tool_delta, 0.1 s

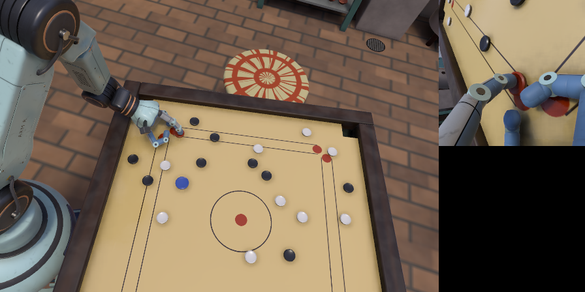R -63 784 494, 81 57 -12, -56 82 7, 11, tips 0 -2 147, 17 9 109, -16 10 108. Base. Camera 800, 7 87 49, 100 -8 0

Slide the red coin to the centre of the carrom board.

R515474539500509506499t500503499i500500500m500500501 B500500500
